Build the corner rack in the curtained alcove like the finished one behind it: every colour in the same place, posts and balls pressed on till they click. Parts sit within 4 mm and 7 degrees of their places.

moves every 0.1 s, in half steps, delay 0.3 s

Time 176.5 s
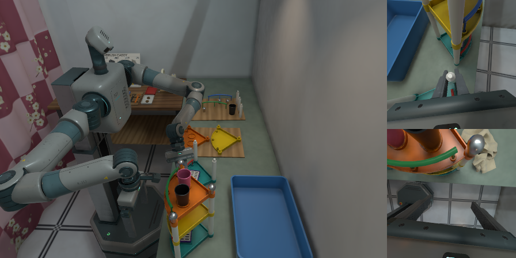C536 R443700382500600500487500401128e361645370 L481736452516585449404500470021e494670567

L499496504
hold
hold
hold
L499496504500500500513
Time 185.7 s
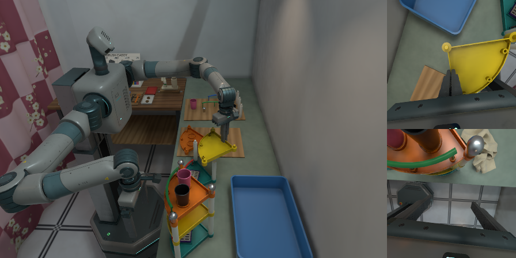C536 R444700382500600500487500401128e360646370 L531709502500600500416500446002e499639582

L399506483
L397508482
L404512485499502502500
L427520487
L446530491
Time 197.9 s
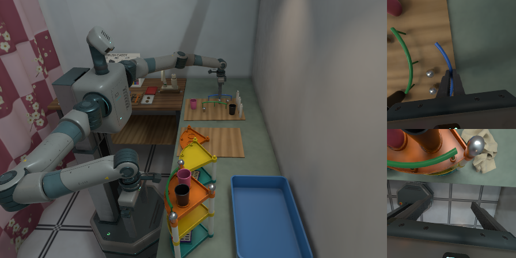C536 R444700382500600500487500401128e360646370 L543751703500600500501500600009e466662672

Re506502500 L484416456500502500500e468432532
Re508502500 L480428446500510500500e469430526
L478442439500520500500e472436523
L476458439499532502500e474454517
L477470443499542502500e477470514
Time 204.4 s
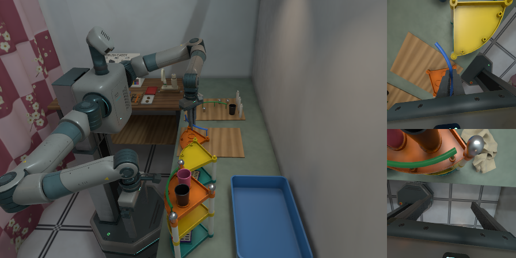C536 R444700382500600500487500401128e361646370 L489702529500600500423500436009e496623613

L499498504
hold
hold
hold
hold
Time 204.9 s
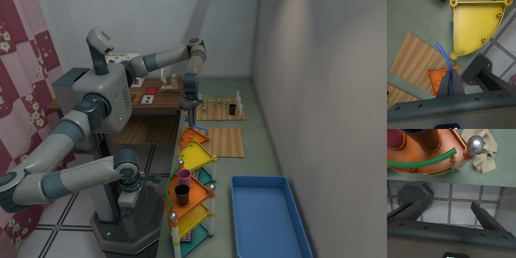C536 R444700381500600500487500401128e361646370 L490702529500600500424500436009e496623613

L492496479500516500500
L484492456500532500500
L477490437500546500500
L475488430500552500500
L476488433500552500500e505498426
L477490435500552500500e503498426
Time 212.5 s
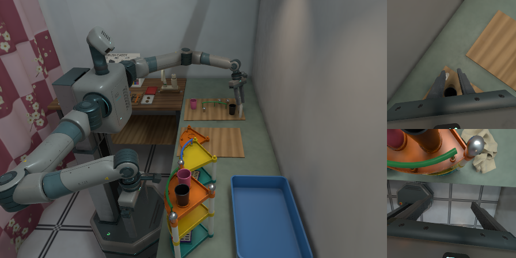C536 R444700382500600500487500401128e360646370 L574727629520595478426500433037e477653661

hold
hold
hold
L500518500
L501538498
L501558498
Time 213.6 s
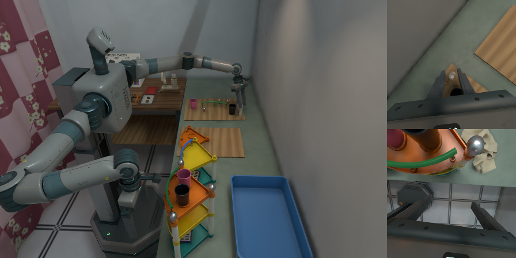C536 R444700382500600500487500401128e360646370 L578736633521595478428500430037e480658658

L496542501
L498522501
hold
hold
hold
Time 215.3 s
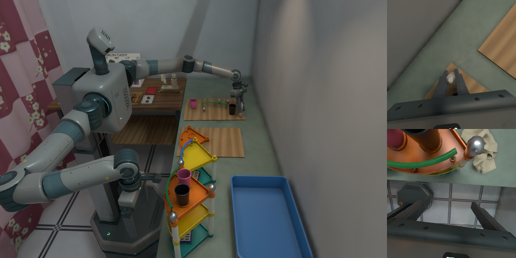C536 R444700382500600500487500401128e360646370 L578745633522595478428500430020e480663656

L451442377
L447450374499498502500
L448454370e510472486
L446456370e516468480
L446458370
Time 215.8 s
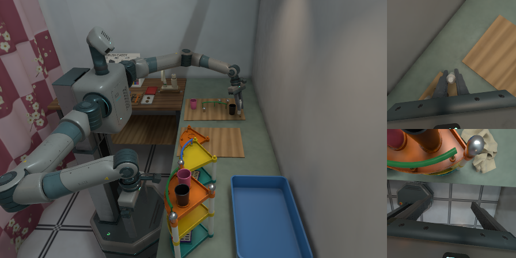C536 R444700382500600500487500401128e360646370 L571730615522595479429501430020e477654661

L446460370
L446460370
L448460370498498499500
L446460370e535472444
L446460370
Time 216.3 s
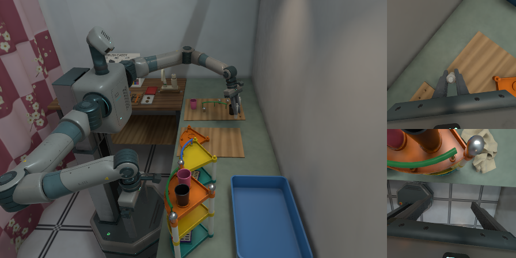C536 R444700382500600500487500401128e360646370 L561722589522595479429501429020e480648658

L446460370
L446458370
L448460370499498502500
L448460370e538472411
L446460370e535468408
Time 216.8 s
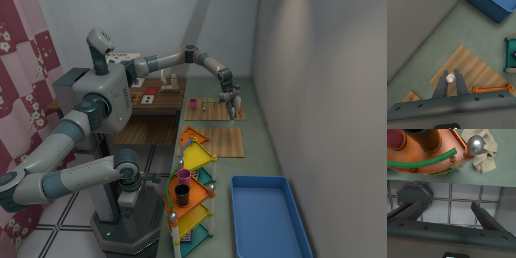C536 R444700381500600500487500401128e360646370 L551715563523595479430501428020e486643648

L446460372e531466407
L446460372498500499500
L446460372
L446460372
L448460372500498500500
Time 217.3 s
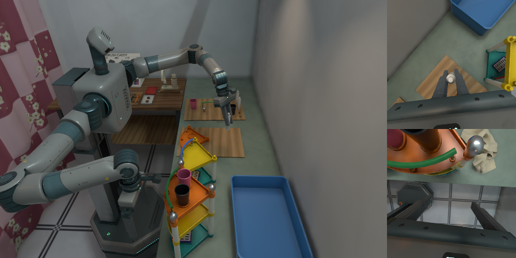C536 R444700381500600500487500401128e360646370 L541707536522595479431500428020e493637631

L448460370e515470379
L446462370e509468376
L446464370498498499500e504470374
L446468370
L446476370
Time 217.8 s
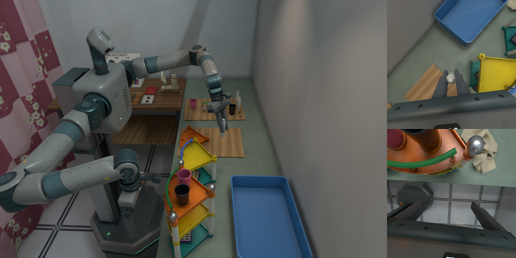C536 R444700381500600500487500401128e360646370 L531700510522595479431500427020e498632610

L449488375
L460510403
L472528438
L486530471
hold
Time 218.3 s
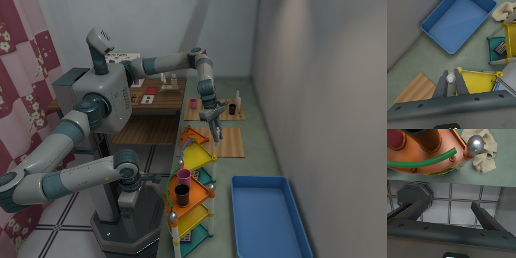C536 R444700381500600500487500401128e361646370 L522695484522595479432500427020e498628586

hold
hold
hold
hold
L499514504
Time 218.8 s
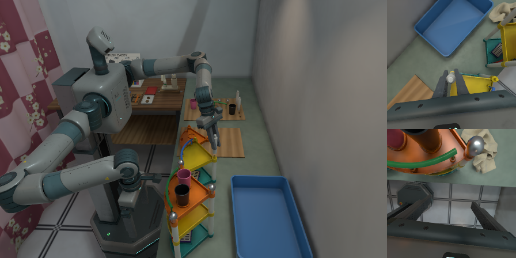C536 R444700382500600500487500401128e361646370 L519700479522595479432500427020e498631578

L499526504502500501500e500512492
L499536504e501516490
L499532502
L499530504
L497528503
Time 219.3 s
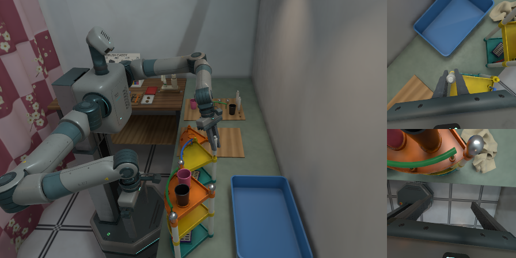C536 R444700381500600500487500401128e360646370 L519702479522595479432500427020e498631578

L497530503
L497532503
L499534502
L498542501
L499544502
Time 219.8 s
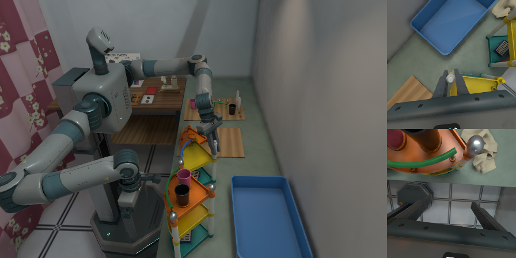C536 R444700381500600500487500401128e361646370 L519708479522595479432500427020e498634577

hold
L499532504
L497520503
L497510503
L497502503
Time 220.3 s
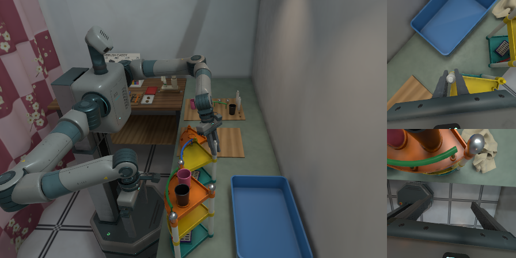C536 R443700382500600500487500401128e361646370 L519708479523595479432500427020e498636577

L497500503
hold
hold
hold
hold
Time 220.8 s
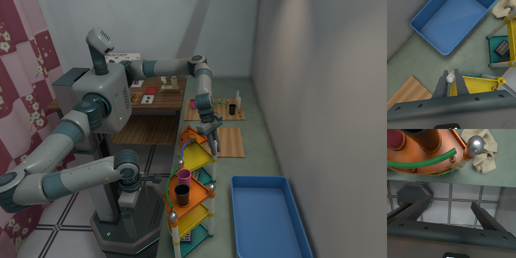C536 R444700381500600500487500401128e361646370 L519708479522595479432500427020e498636577

L497500503500500500514
hold
hold
hold
L499492502
L499470502
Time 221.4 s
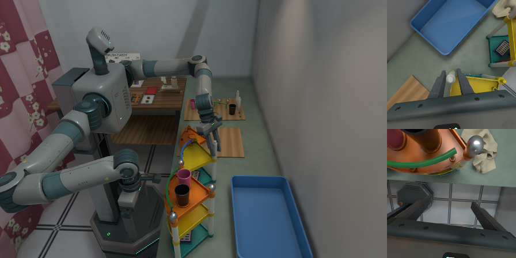C536 R444700381500600500487500401128e361646370 L519709479523595479432500427034e498636578

L499440502e493462494
L498402501
L500378508
L510390538
L521420577500498500500
L534462612500492500500e505480595
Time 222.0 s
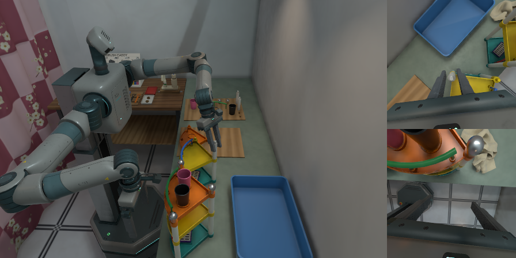C536 R444700381500600500487500401128e361646370 L520699479523595479432500427034e498631578

L542492633500484500503e505494610
L546512643500480500500e503502611
L545522645500478500500
L544528642500480500500
L544532642500482500500
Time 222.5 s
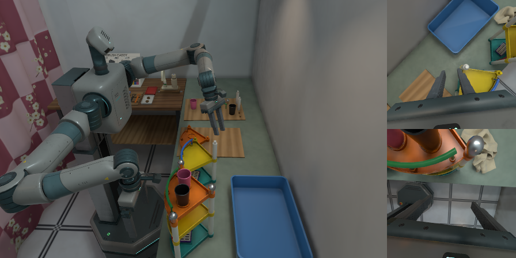C536 R444700382500600500487500401128e361646370 L525688495524595480436500423037e497623591

L544532642502482501500e486522611
L543534644502484501500e483526608
L543534644502484501500e478522604
L544534642500484500500e474526603
L544532642500484500500
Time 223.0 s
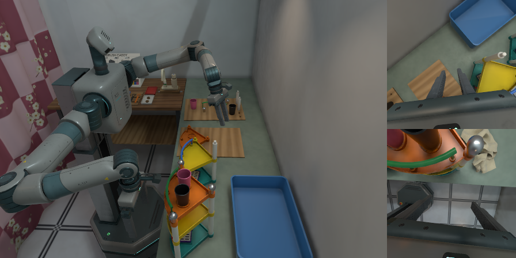C536 R444700381500600500487500401128e360646370 L534694523526595483446500416037e496627615

L544532642500486500500
L544532642500486500500
L544534642500486500500e462526587
L544534642500486500500
L544532642500486500500
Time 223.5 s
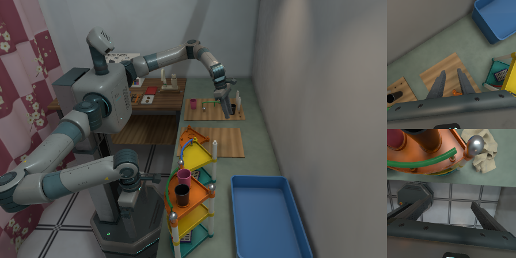C536 R444700381500600500487500401128e360646370 L543700551528595486455500411037e491632636

L543532644502486501500
L543534644502484499500
L545534645501482498500e462520558
L544534642501480498500
L544532642500480500500
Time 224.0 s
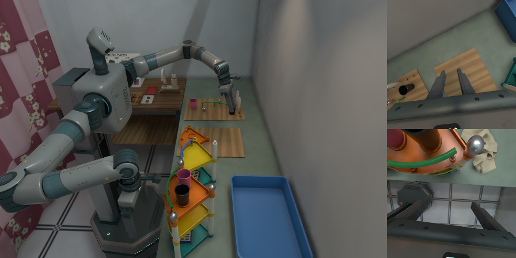C536 R444700381500600500487500401128e360646370 L552707578528595489464500407037e483637653

L544532642500480500500
L543534644500480500500
L543534644501482498500e479520527
L544532642501482498500
L544532642501482498500
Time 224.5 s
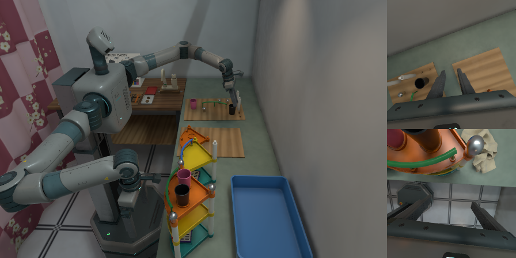C536 R444700382500600500487500401128e360646370 L561714606529595492476500403037e475642664

L544532642502482499500
L544532642502482499500
L544534642501482498500e507522496
L543532638501484498500
L535528621501486498500
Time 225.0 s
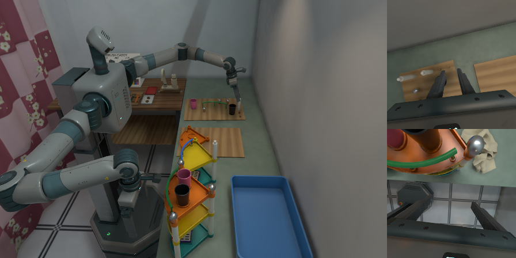C536 R444700382500600500487500401128e360646370 L570721634530595496488500401037e471646669

L528520596501488498500
L516512561
L507504531
hold
L499498502502500501500
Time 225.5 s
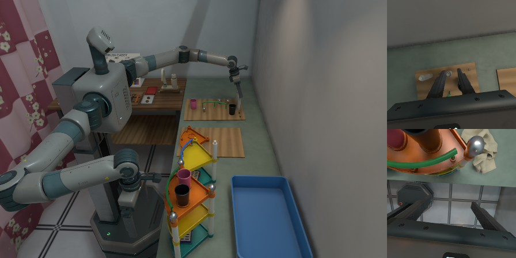C536 R444700382500600500487500401128e360646370 L578727658531595499498499400037e472650667

hold
hold
hold
L498518501
L498538501
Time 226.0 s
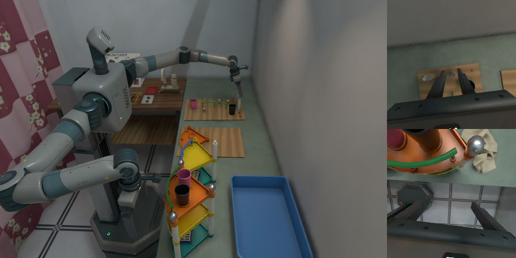C536 R444700382500600500487500401128e360646370 L579727660531595500499500400037e473651666

L498558501
L499566502
L498570499
L498570499e511534482
L498566499e509530482
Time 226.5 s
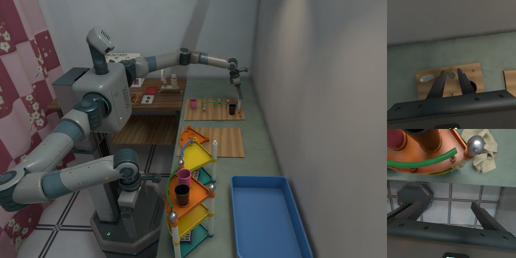C536 R444700382500600500487500401128e360646370 L579733660530595500499500400037e474654665

L498558501
L498540501
L498522501
hold
hold
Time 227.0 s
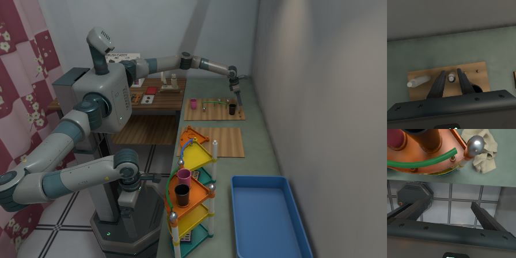C536 R444700382500600500487500401128e360646370 L579747660530595500499500400037e475660663

hold
L498498499500500500463
hold
L498498501
hold
hold
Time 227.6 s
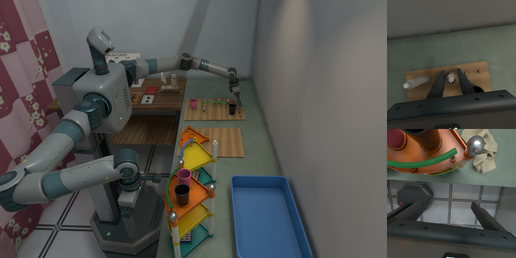C536 R444700382500600500487500401128e360646370 L579749660531595500499500400029e476661662

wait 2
L498470501
L496440501
L492400493
L483378480
L471372456e478430531
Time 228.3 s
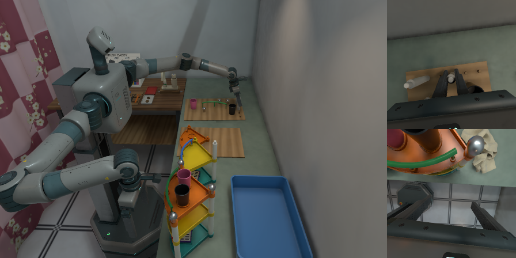C536 R444700382500600500487500401128e360646370 L579747660531595500499500400021e476661663

L459380434
L445398411
L437416396499498502500
L429434386
L427446381
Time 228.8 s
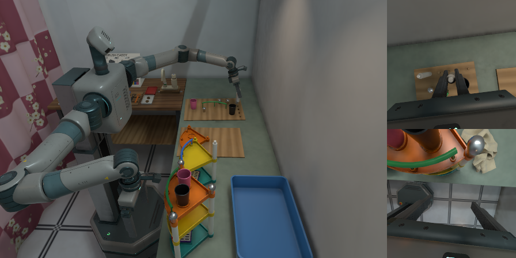C536 R444700382500600500487500401128e360646370 L575725653531595500499501400021e471650669

L424456376e495472503
L423464373e504476495
L421470371e510476488
L421474371498498501500e516478482
L421474371
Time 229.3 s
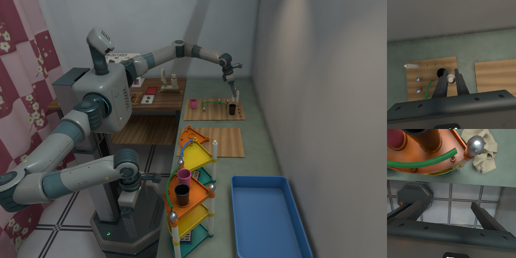C536 R444700382500600500487500401128e361646370 L561713631531595501500501400021e467643673

L421474371
L423472373
L423472373500498500500
L423474373e546476443
L421474373e548470437
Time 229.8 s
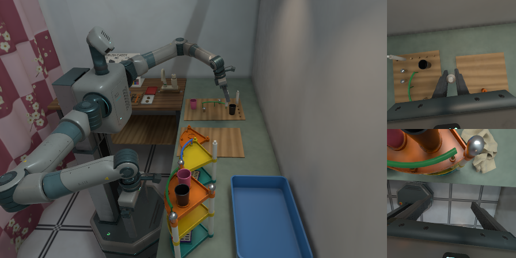C536 R444700382500600500487500401128e361646370 L546707605531595501501500400021e469638670

L423474373e550468427
L422472375e550468423
L422472375
L422472375
L423472373498498501500
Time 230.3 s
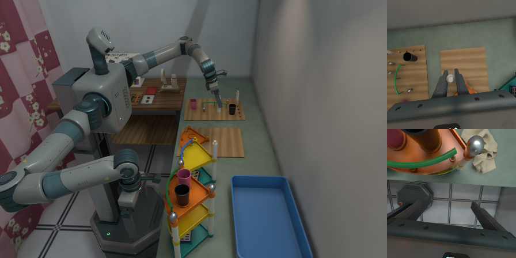C536 R444700381500600500487500401128e361646370 L532702580531595501502501400021e478633659

L423474373
L423474373e545468382
L422474375e540464372
L422478375500498500500e535464365
L420482374e530470361
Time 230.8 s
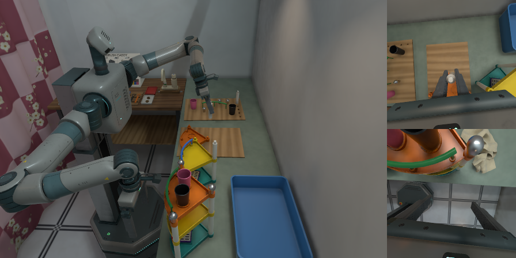C536 R444700381500600500487500401128e361646370 L517697554531595501503500400021e488627640

L420488374e524476355
L425500380
L442520406
L461538441
L479536473
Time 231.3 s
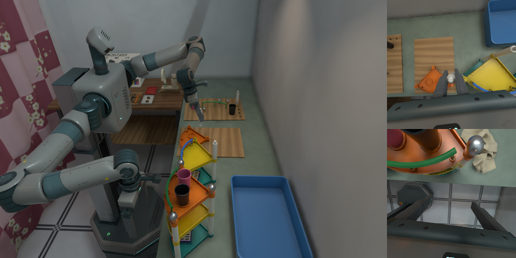C536 R444700381500600500487500401128e361646370 L502694529531595502504501400021e495620614

hold
hold
hold
hold
hold
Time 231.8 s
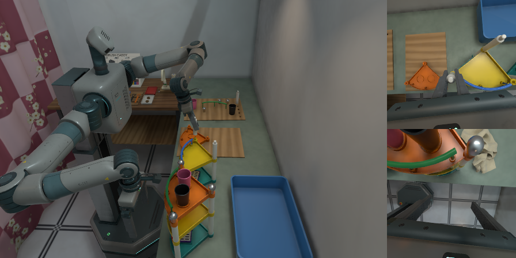C536 R444700382500600500487500401128e361646370 L496699519531595502504500400021e497622599

L499512502
L499526504
L497534503
L497534503500500500500
L497530503
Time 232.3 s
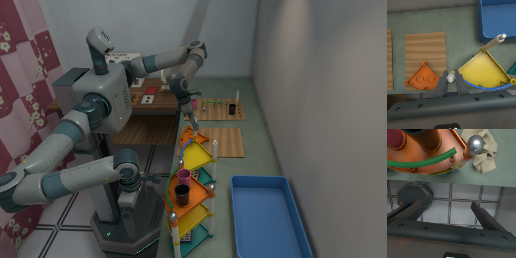C536 R444700381500600500487500401128e361646370 L496700518531595502504500400021e497623599

L497528503
L499530504
L499532502
L499536502
L498540501
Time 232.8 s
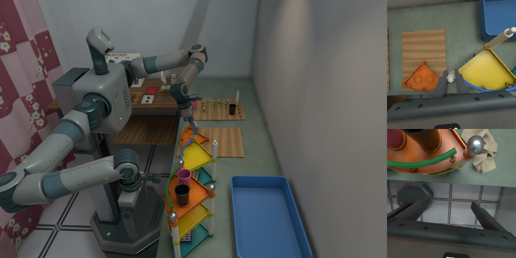C536 R444700381500600500487500401128e361646370 L496707519531595502504501400021e498627598

L499542504
L499540504
L499530504
L499518504e500504494
L499508504
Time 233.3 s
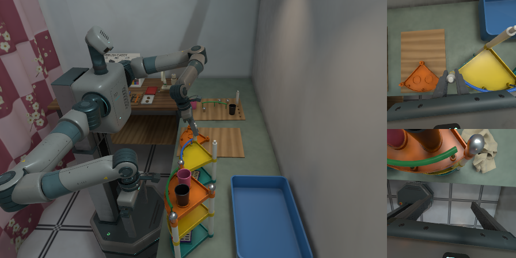C536 R443700382500600500487500401128e361646370 L496708519531595501504500400021e499629598

L499500504
L499498504
hold
hold
hold
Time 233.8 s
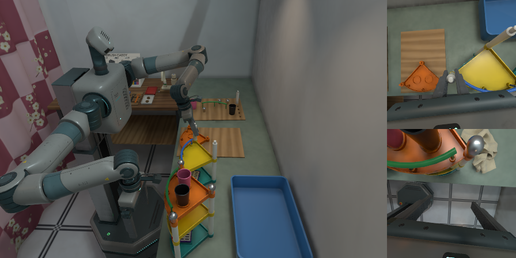C536 R444700381500600500487500401128e361646370 L496708518531595501504500400021e498629598

hold
L497498503502500501500
L497498503502500501513
hold
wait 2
L498494501
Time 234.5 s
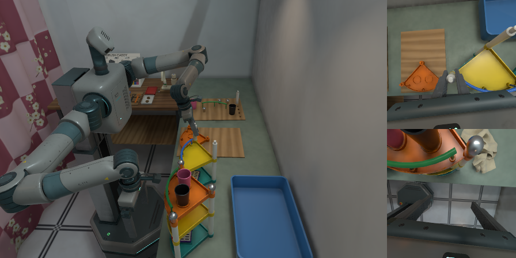C536 R444700381500600500487500401128e361646370 L496708519530595502504500400034e498628598

L498472501
L498442501498500499500
L499404502
L502382507
L517394536
L532422570e481458580
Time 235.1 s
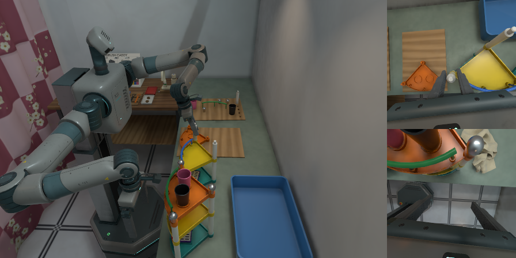C536 R444700381500600500487500401128e361646370 L496705519530595502504501400034e498626598

L549462604501500496500
L560492622500500494503
L564514631500502492500
L566524632
L564528631502502494500
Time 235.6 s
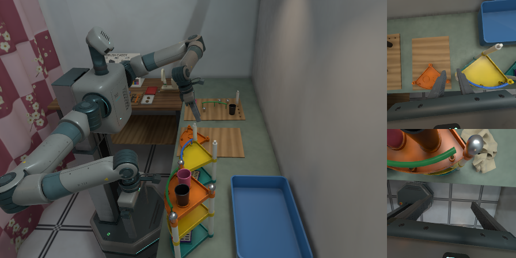C536 R444700381500600500487500401128e361646370 L500687526531595502504500400034e494616609

L564530631502500494500e460536628
L564532631500500494500
L564534631500500494500
L563532633500500494500
L563532633502502494500
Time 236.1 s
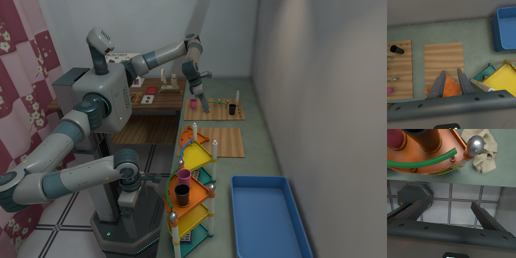C536 R444700382500600500487500401128e361646370 L513691552535594501503500400037e489623636

L564532631502500494500e440540599
L564534631502500494500e438536590
L564534631500500494500e437532581
L564534631500500494500
L564532631500502494500
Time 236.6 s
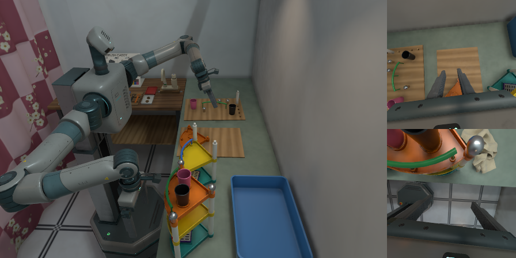C536 R444700382500600500487500401128e360646370 L526698577538592501502500400037e478631659

L564532631
L566532632502502494500
L564532631500500494500e452526544
L564532631500500492500e453522540
L564532631500500492500e459520534
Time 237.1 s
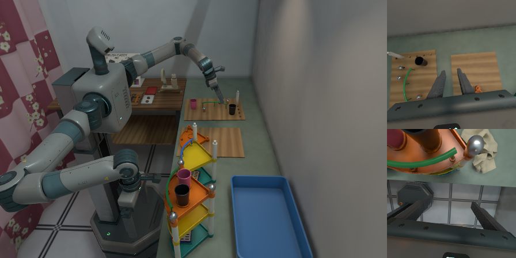C536 R444700382500600500487500401128e360646370 L539705602541591500501500400037e465638674

L564532631500500492500e467522526
L564532631500500492500e473522521
L564532631500500492500e481522515
L564532631502502492500e487516509
L564532631502502492500
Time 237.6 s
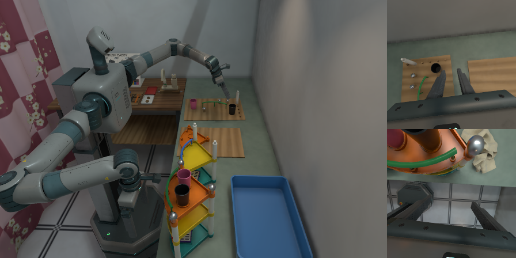C536 R444700382500600500487500401128e361646370 L552712628545590500501500400037e456643682

L564532631
L564530629500500492500
L564530629
L564530629500500492500
L563530625
